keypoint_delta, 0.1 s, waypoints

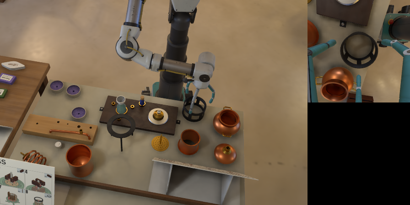R 295 1262 999, 0 100 0, 45 0 89, 139, tips 0 -76 200, 66 38 200, -66 38 200. Base. Camera 1365, 4 79 61, 100 -6 0

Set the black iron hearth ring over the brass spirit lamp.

R501530501496499495502502502t500501500i500500500m500500500 B500500500
